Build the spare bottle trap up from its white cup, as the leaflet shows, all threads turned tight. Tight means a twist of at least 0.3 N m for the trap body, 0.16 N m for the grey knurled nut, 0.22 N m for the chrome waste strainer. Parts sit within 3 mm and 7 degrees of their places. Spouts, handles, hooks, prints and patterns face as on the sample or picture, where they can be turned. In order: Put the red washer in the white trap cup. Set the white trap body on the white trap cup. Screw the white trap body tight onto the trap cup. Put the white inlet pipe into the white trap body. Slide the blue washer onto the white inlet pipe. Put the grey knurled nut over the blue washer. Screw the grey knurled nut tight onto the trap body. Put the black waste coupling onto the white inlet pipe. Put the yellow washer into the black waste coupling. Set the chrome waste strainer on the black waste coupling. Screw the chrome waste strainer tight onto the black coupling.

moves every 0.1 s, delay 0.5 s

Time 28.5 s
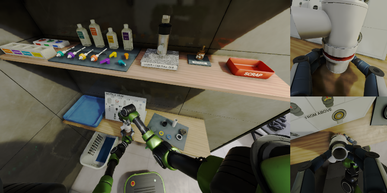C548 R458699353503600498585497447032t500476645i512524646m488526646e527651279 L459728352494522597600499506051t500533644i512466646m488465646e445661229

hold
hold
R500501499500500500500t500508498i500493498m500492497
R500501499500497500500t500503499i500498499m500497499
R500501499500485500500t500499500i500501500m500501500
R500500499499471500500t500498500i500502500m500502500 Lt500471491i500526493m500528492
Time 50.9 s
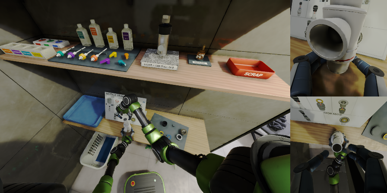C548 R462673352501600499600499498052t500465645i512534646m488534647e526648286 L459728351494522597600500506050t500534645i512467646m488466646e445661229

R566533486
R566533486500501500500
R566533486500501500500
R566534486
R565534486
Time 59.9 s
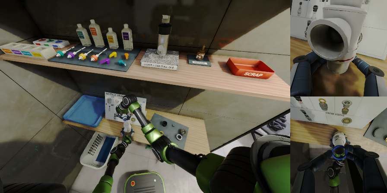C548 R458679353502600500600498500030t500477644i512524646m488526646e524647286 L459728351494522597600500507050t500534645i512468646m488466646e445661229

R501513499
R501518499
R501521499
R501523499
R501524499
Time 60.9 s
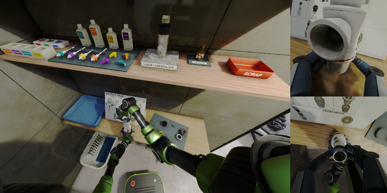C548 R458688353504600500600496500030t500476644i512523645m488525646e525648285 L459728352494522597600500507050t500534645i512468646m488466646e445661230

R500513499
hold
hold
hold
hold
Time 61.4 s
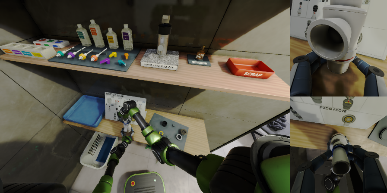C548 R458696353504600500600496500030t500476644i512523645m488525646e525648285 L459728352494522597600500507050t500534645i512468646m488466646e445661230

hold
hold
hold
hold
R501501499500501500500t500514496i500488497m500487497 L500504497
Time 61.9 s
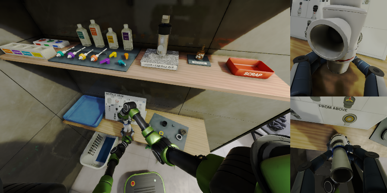C548 R458698353504600500600496500030t500476644i512523645m488525646e525648285 L459728352494522597600500507050t500534645i512468646m488466646e444661230

R501500499t500499500i500499500m500499500
R501500499500502500500t500499500i500501500m500501500 L500505497
R500500499500502500500t500498500i500502500m500502500
R500500499500502500500t500497500i500503500m500503500
R500498499500502500500t500492500i500509500m500508500 L500505497
R501490499t500486500i500516500m500514500
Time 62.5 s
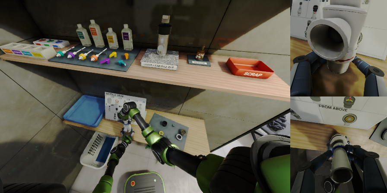C548 R458698353504600500600496500031t500476644i512523646m488525646e525648284 L459728352494522597600500507050t500534645i512468646m488466646e444661230

R501478500t500488501i500513501m500511501
R501462500
R502448500500501500500i500502500m500502500
R509441498500502500500
R520444496500504500500
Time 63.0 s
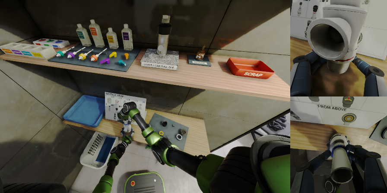C548 R458697353504600500600496497049t500467645i512532646m488533646e526649284 L459728352494522597600500506050t500534645i512468646m488466646e445661229

R537466493500505500500
R553490490500506500500
R563509488500507500500
R568517488500507501500
R569521488500507501500
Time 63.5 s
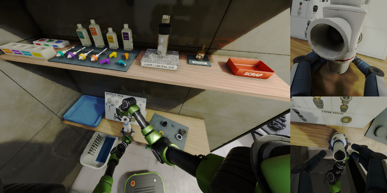C548 R459681353503600500600497496063t500459646i512540646m488540647e525648285 L459728352494522597600500506050t500534645i512468646m488466646e445661229

R569522488500507500500
R569522487500507500500
R569521487500508500500
R569521487500508500500
R569522487500507500500
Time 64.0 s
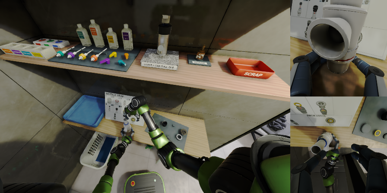C548 R481679349502600500599498487063t500459646i512540646m488540646e538655276 L459728352494522597600500506050t500534645i512468646m488466646e444661230

R568522487500507500500
R568522488500507500500
R568522488500507500500
R568522488500507500500
R569522487500507500500
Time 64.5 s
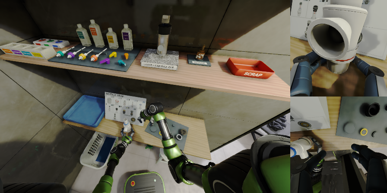C548 R508687344501600500597499477063t500459646i512540646m488540646e550660261 L459728352494522597600500506050t500534645i512468646m488466646e444661230

R569521487500508500500
R569521487500508500500
R568522488500508500500
R568522487500507499500
R566524488500507499500
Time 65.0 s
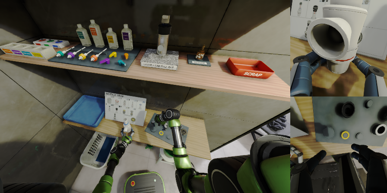C548 R535696340500600500595500468063t500459646i512540646m488540646e554662250 L459728352494522597600500506050t500534645i512468646m488466646e444662230

R559530489500507499500
R550537491500507500500
R534538494
R519533496500504500500
R508522498
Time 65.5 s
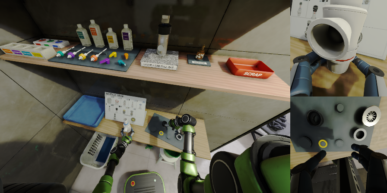C548 R562705335499600500591501458063t500459646i512540646m488540646e554662246 L459728352494522597600500506050t500534645i512468646m488466646e444662230

hold
hold
hold
hold
hold
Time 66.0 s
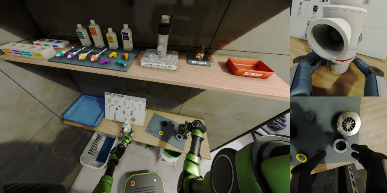C548 R578718332498600500587501451063t500459646i512540646m488540646e554662247 L459728352494522597600500507050t500534645i512467646m488466646e444662230

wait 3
R500507500
R500515500501500499500
R500521500
R500522500
R500516500
hold
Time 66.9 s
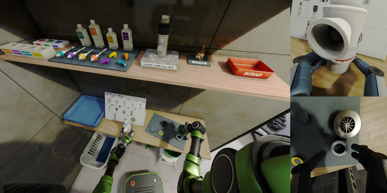C548 R579720332499600500587501450063t500459646i512540646m488540646e555662247 L459728352494522597600500507050t500534645i512468646m488466646e444662230

hold
Lt500470491i500524494m500526493
hold
hold
Rt500508500i500492500m500492500
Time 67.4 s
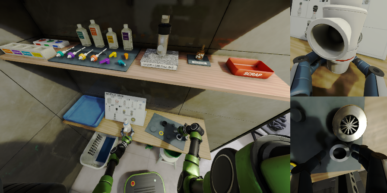C548 R579727332500600501587501450063t500459646i512540646m488540646e555662247 L459728352494522597600500507050t500534645i512468646m488466646e444662230

Rt500512500i500488500m500488500
Rm500488500
Rt500504499i500497500m500497500
Rt500507498i500496499m500495499
Rt500512496i500492498m500491498
R500495499t500512497m500490498
R499487499t500513497i500490498m500488497
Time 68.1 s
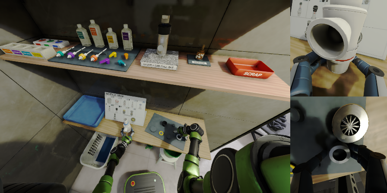C548 R579728332500600501587501450048t500467646i512532646m488533647e555662247 L459728352494522597600500507050t500534645i512467646m488466646e444662230

R494476500500497500500
R486465502500492500500
R472461504500487500500
R456463507499483500500
R443468509499482500500
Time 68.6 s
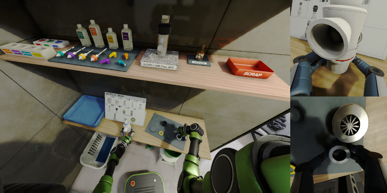C548 R579727332500600501587501450044t500470645i512530646m488532647e554662247 L459728352494522597600500507050t500534645i512467646m488466646e444661230

R437471510499481500500
R434473510500481500500
R434474511500481501500
R433474511500481501500
R433474511500481501500
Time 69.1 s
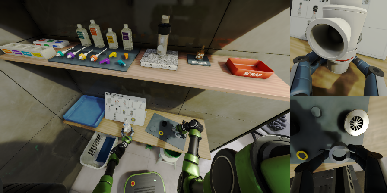C548 R569714334500600501593500463043t500470645i512530646m488531646e554662247 L459728352494522597600500507050t500534645i512467646m488466646e444662230

R433474511500481501500
R433474511500481501500
R434474511500481501500
R434474510500481501500
R434474510500481501500
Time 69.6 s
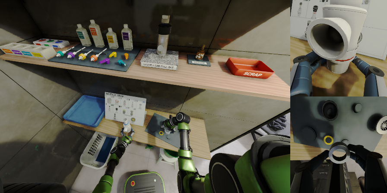C548 R544704338501600500599499488043t500470645i512530646m488531646e554661252 L459728352494522597600500507050t500534645i512467646m488466646e444662230

R433474510500481501500
R433474510500481501500
R433474510500481500500
R434474510500481500500
R434474510500481500500
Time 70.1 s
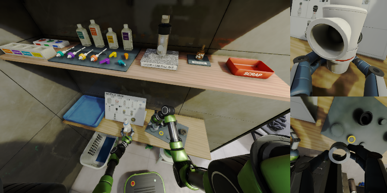C548 R517694343500600500599500514043t500470645i512530646m488531646e550660265 L459728352494522597600500507050t500534645i512467646m488466646e444661230

R434473510500481501500
R434473510500481501500
R435475510499481501500
R437478510500482501500
R448488508500484500500
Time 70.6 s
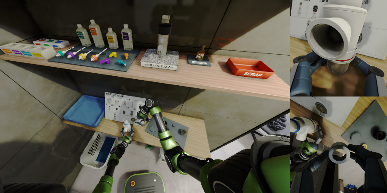C548 R488682348501600500591499542043t500470645i512530646m488531646e538654281 L459728352494522597600500507050t500534645i512467646m488466646e444661230

R464502505500488500500
R481510502500492500500
hold
R498505500500498501500
Rt500511498i500490498
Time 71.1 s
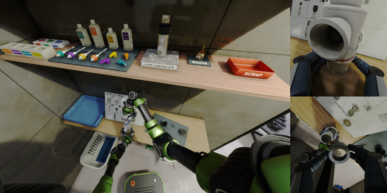C548 R465674352500600500579500562043t500470645i512530646m488531646e523642294 L459728352494522597600500507050t500534645i512467646m488466646e445661229

hold
hold
hold
hold
hold
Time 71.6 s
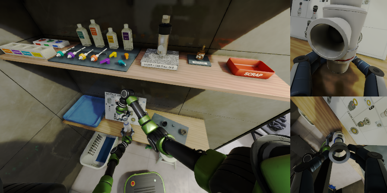C548 R458676353500600500572500569043t500470645i512530646m488531646e519639296 L459728351494522597600500507050t500534645i512467646m488466646e445661229

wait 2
R502502499501500500500
R502506499502500499500
R502510499
R501514499
R501517499
R501519500
R501519500
